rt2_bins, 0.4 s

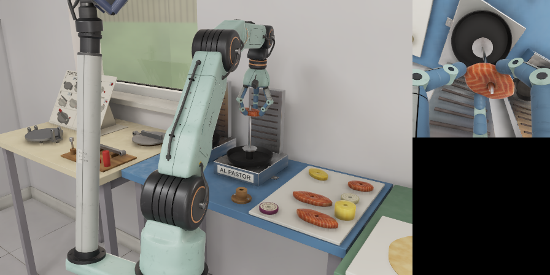R 544 42 233, 2 7 -100, 22 97 7, 48, tips 0 -30 145, 29 14 146, -30 15 146. Base. Camera -677 -420 580, 84 45 -32, 46 -89 -2

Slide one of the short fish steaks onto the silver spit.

0 128 127 98 180 116 127 196 128 128 128 128 128 128 128 128 128 128 128 128
